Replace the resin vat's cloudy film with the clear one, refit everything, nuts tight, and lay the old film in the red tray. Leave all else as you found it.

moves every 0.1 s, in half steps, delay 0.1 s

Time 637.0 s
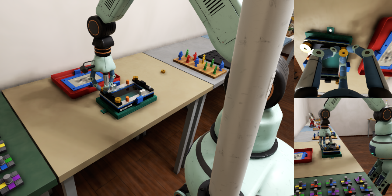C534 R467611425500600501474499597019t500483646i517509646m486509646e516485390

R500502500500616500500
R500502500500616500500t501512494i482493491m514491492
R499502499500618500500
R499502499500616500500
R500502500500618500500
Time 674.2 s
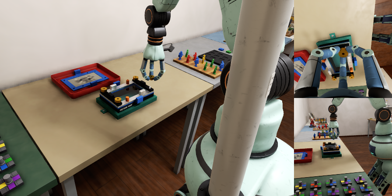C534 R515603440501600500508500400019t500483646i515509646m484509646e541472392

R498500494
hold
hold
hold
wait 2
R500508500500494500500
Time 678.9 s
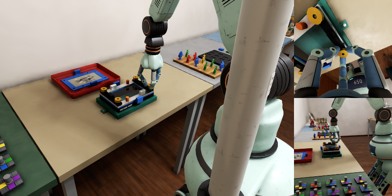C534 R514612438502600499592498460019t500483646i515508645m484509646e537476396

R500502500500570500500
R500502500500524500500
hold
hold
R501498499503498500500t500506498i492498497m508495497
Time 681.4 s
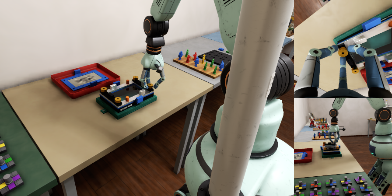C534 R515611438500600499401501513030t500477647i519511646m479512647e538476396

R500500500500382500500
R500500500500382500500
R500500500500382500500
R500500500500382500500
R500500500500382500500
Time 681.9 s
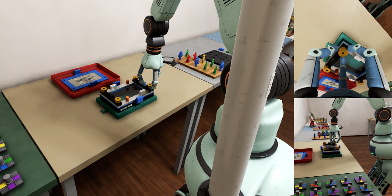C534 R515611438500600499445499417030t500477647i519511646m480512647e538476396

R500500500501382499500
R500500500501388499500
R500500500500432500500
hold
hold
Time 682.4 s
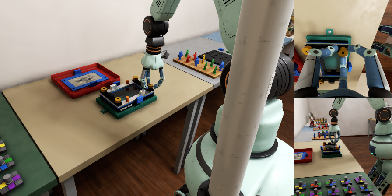C534 R515611438501600500528499404030t500477647i519511646m480512647e538476396

R500500500500500500500
hold
Rt500505500i497498501m505497500
R500500500500502500500
Rt500506500i496498500m505497500
R500502500500502500500t500506500i495497500m501500500
R500502500500504500500t500500499i497498499
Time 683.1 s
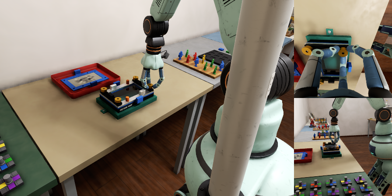C534 R515611438501600500527499404023t500482647i517510647m483510648e538476396

R500500500500504500500t500505497i494496497m507495496
R500500500500512500500t500509495i490494494m513492493
R500500500500552500500t500509496m512492494
R500500500500594500500m511493495
R500500500500612500500i489495495
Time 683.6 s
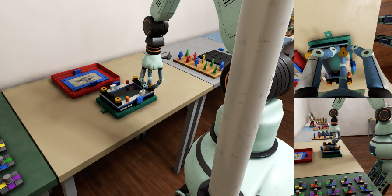C534 R515611438501600499487500401020t500482646i516509646m484510647e538476396

R500500500500616500500t500510496i488494494m512492494
R500500500500616500500t500511495i486494493m513491493
R500500500500616500500i486493493m514491493
R500500500500616500500
R500500500500618500500
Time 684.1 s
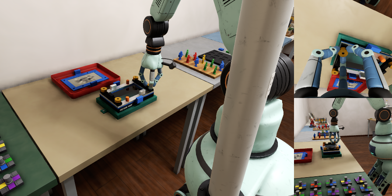C534 R515611438501600499410500457020t500483646i516509646m485509647e538476396

R500500500500616500500
R500500500500618500500
R500500500500618500500
R500500500500616500500
R500500500500616500500
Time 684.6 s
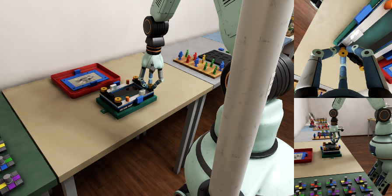C534 R515611438501600499421501562020t500483646i516508646m485509647e538476396

R500500500501618501500
R499500501501618501500
R499500501500618500500
R499500501500618500500i485494493m513490493
R499500501500618500500
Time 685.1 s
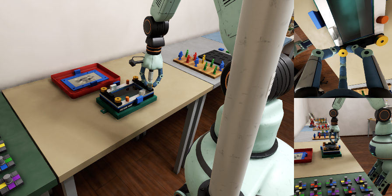C534 R515611438501600499521501598020t500482646i516508646m485509647e538476396

R499500501500618500500
R500500500501616501500
R500500500501616501500
R500500500500620500500
R500500500500618500500
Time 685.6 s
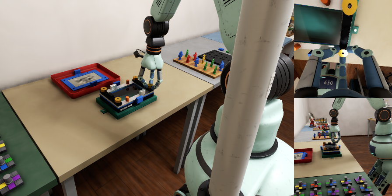C534 R515611438500600499597500524020t500483646i515509646m484508647e538476396

R500500500500616500500i487493493m515492492
R500500500500618500500
R500500500500610500500
R501500501500570500500
hold
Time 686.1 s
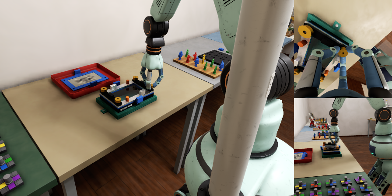C534 R515611438500600499570499428020t500483646i515509646m484509647e538476396

Rt500510496i488494494m513492493
Rt500511495i487493493m514491492
Rt500509497i490495495m511493495
Rt500503499i496498499m504498499
R500500500500490500500t500499500i501501500m499501500
R500500500500448500500t500497500i503502500m498501500
R500500500500404500500t500495499i504502499m496502499
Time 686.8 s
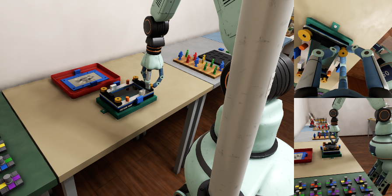C534 R515611438500600499568499427022t500482647i516510647m483510648e538476396

R500500500501386499500
R500500500500384500500t500498500i502501500
R500500500500384500500m499501500
R500500500500382500500
R500500500500382500500
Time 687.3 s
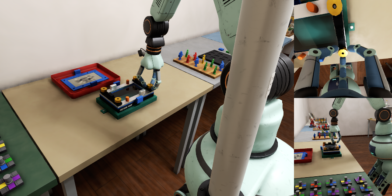C534 R515611438501600500598499521031t500477646i520512646m479511647e538476396

R500500500500384500500
R500500500500382500500
R500500500500382500500t500499500
R500500500500384500500
R500500500499384499500i501500500
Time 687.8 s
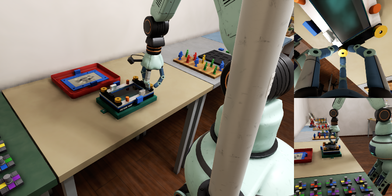C534 R515611438500600500523500597030t500477647i519512646m479512647e538476396

R500500500499384499500
R499500501500384500500
R500500500500380500500
R500500500500382500500
R500500500500382500500
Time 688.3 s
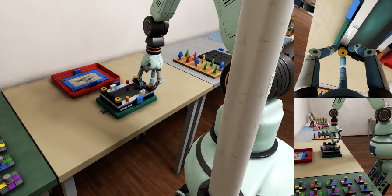C534 R515611438501600499423501564031t500476647i520512646m479512647e538476396

R500500500500384500500
R500500500500382500500
R500500500500384500500
R500502500500382500500m500501500
R500502500500382500500
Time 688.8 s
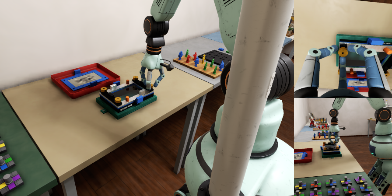C534 R515611438500600499414500448031t500476647i520512646m480511646e538476396

R500500500501384499500
R500500500501382499500
R500500500500382500500
R500500500500390500500
R500500500500430500500
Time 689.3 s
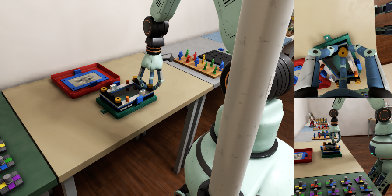C534 R515611438501600499507499400031t500476647i520512646m480512646e538476396

hold
hold
hold
Rt500505500i496498500m504498500
R500500500500502500500
R500500500500504500500t500505500i496498500m504498500
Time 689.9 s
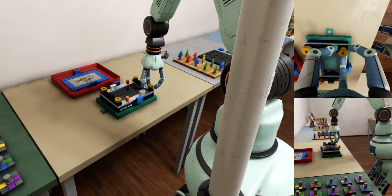C534 R515611438501600499528499404029t500477647i520511646m481511646e538476396

R500500500500504500500t500505500i496498500m504497500
R500500500500504500500t500501500i501500500m504497500
R500500500500512500500t500503498i496497498m504498498
R500500500500550500500t500507496i491495495m508495495
R500500500500594500500t500508496i489494495m509494495
